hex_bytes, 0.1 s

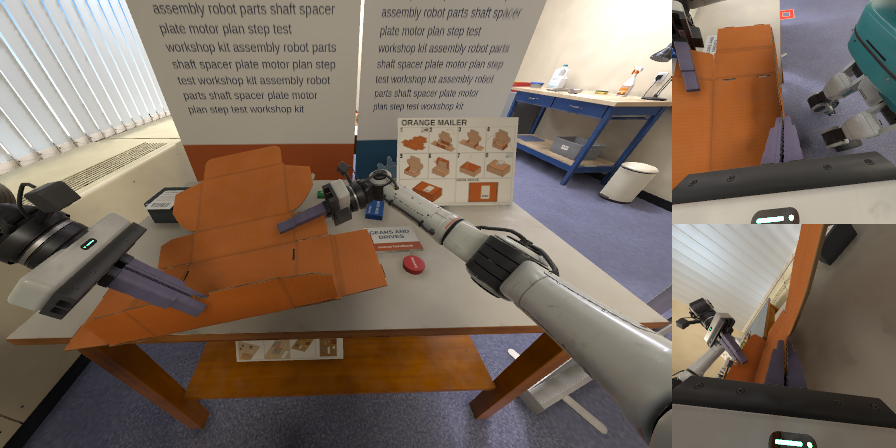R -123 322 421, -91 28 -32, 9 87 49, 2. L -221 312 211, 64 76 5, 11 -3 -99, 2. Base. Head -15 36. Camera 1226, 0 59 81, 100 0 0

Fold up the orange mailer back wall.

7FD80D8027E880D70EFFB7EE7E582F81E7DB80DFF6800800800800800
